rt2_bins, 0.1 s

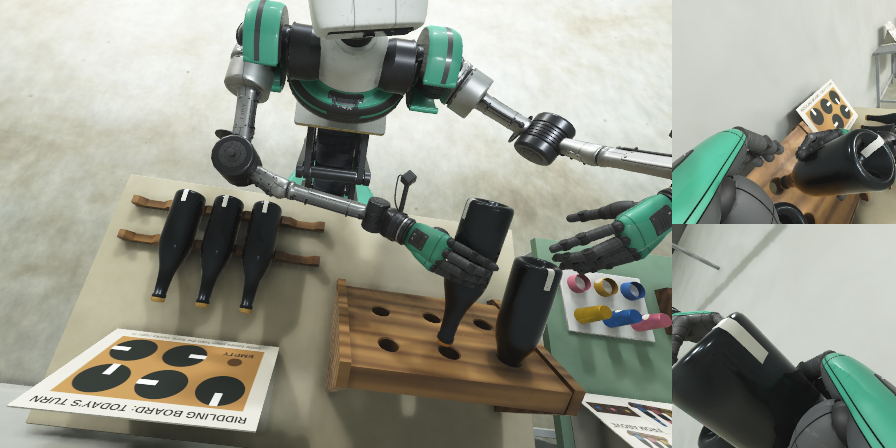R 532 282 360, 21 96 -18, 62 1 79, 82, tips 14 -3 124, 19 99 126, 3 91 126, -13 93 122, -28 95 107. L 505 398 456, -6 -49 -87, -73 61 -29, 96, tips 15 11 123, 21 -105 125, 4 -105 126, -12 -106 122, -28 -102 104. Base. Camera 750 -36 950, -40 6 -92, -8 99 10

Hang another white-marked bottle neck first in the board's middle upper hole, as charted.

0 131 128 127 130 126 129 75 128 128 128 128 128 128 128 128 128 128 128 128 128 128 128 128 128 128 128 128 128 0 128 128 128 128 128 128 128 128 128 128 128 128 128 128 128 128 128 128
